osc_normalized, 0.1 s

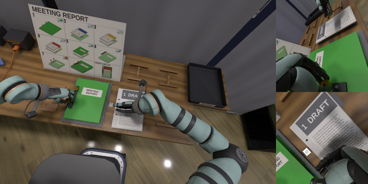R 396 -90 110, 1 94 -34, 0 -34 -94, 15, tips 13 26 104, 18 53 105, 3 53 105. L 400 138 71, 0 0 -100, -58 81 0, 12, tips 12 -25 104, 18 -48 105, 3 -51 105. Base. Camera 212 -136 679, 43 -5 -90, 12 -99 12

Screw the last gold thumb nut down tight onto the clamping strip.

[0.000, 0.000, 0.000, 0.000, 0.000, 0.000, 0.62, 0.000, 0.000, 0.000, 0.000, 0.000, 0.000, 0.000, 0.000, 0.000, 0.000, 0.000, 0.000, 0.000, 0.000, 0.000, 1.00, 0.000, 0.000, 0.000, 0.000, 0.000, 0.000, 0.000, 0.000, 0.000, 0.000, 0.000, 0.000]
